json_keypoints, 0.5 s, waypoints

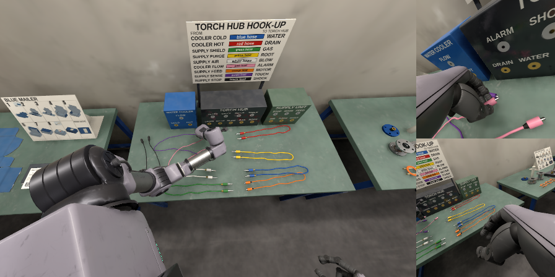R 422 -243 278, -29 63 -72, 95 27 -14, 22, tips 15 29 124, 22 66 125, 5 66 125, -11 40 66, -27 38 60. L 419 439 69, 7 2 -100, 10 -100 -2, 8, tips 15 -35 124, 21 -58 125, 5 -58 125, -11 -40 60, -27 -38 55. Base. Head 58 62. Camera 194 54 876, 25 40 -88, 85 -53 0
{"right": {"points": [456.1, -318.9, 364.8, 401.7, -248.8, 281.2, 441.9, -237.5, 275.2], "thumb": [14.9, 28.5, 124.0], "index": [22.1, 65.7, 125.1], "middle": [5.0, 65.7, 125.0], "ring": [-11.3, 40.3, 66.1], "little": [-27.1, 37.8, 59.5]}, "left": {"points": [410.0, 436.4, 188.2, 420.4, 425.4, 68.4, 417.7, 453.1, 68.8], "thumb": [14.8, -34.9, 124.5], "index": [21.4, -58.0, 125.3], "middle": [5.0, -57.6, 125.1], "ring": [-11.5, -40.4, 59.8], "little": [-27.1, -37.6, 54.5]}, "base": [0.0, 0.0, 0.000], "head": [1.012, 1.083]}

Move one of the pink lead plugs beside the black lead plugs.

{"right": {"points": [455.9, -318.7, 364.6, 401.6, -248.6, 281.0, 441.7, -237.4, 274.9], "thumb": [14.9, 28.3, 124.0], "index": [21.9, 65.9, 125.3], "middle": [5.0, 65.1, 125.1], "ring": [-11.2, 40.2, 65.4], "little": [-26.8, 37.8, 58.8]}, "left": {"points": [299.3, 471.2, 221.7, 310.4, 466.5, 101.9, 303.9, 485.4, 102.2], "thumb": [16.6, -49.6, 119.5], "index": [20.4, -50.8, 123.2], "middle": [5.0, -50.6, 122.1], "ring": [-11.5, -41.4, 56.8], "little": [-27.2, -38.8, 51.9]}}
